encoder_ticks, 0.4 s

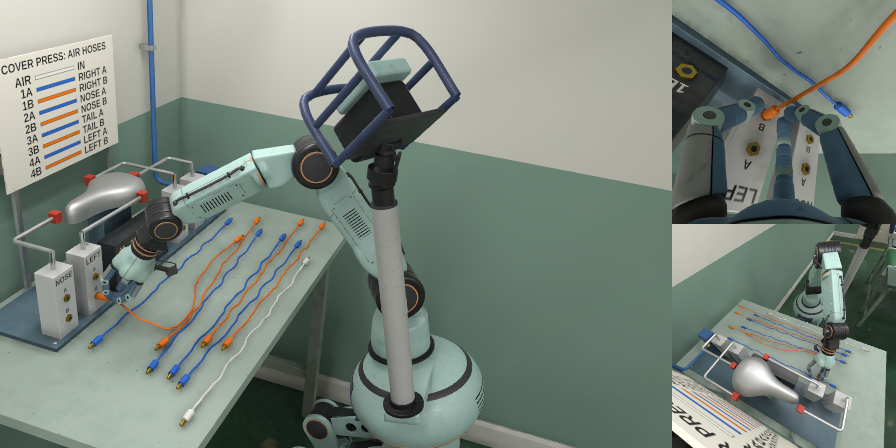R joints -27 18 90 -25 33 -57, 585 242 72, 49 8 -87, -16 99 0, 18, tips 0 -34 147, 7 4 147, -7 4 147. Torso joints 84. Base. Camera -205 1296 919, 23 -87 -44, -95 -30 10
1744,2256,3074,1764,2425,1399,18,0,-34,147,7,4,147,-7,4,147,84,0,0,2048

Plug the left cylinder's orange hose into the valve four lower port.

1763,2191,3133,1700,2479,1558,17,0,-34,147,7,4,146,-7,4,147,84,0,0,2048
